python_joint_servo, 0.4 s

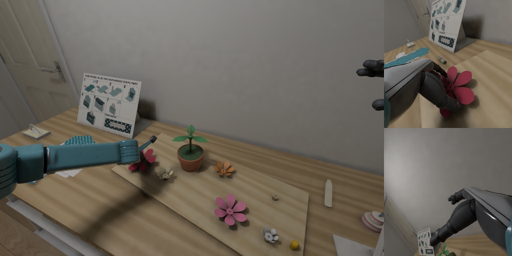R joints 39 43 7 126 75 -49 76, 502 -211 457, 26 97 -3, 94 -24 23, 96, tips 15 -12 123, 21 106 124, 4 106 125. L joints 85 47 -101 85 33 -64 135, 645 347 39, 41 -19 -89, -42 -91 0, 50, tips 16 -2 124, 15 -92 125, 6 -44 74. Torso joints 274. Base. Camera 168 20 549, 82 19 -54, 22 -97 0
right.servo_j([0.680, 0.747, 0.118, 2.194, 1.301, -0.864, 1.328])
right.gripper.move(0.096)
right.move_thumb(0.015, -0.012, 0.123)
right.move_index(0.021, 0.106, 0.124)
right.move_middle(0.004, 0.106, 0.125)
left.servo_j([1.479, 0.813, -1.756, 1.476, 0.577, -1.120, 2.357])
left.gripper.move(0.050)
left.move_thumb(0.016, -0.002, 0.124)
left.move_index(0.015, -0.092, 0.125)
left.move_middle(0.006, -0.044, 0.074)
torso.move(0.274)
base.move(0.000, 0.000, 0.000)

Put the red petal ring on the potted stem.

left.servo_j([1.490, 0.821, -1.749, 1.490, 0.586, -1.133, 2.348])
left.gripper.move(0.031)
left.move_thumb(0.016, -0.012, 0.124)
left.move_index(0.016, -0.086, 0.126)
left.move_middle(0.006, -0.044, 0.071)
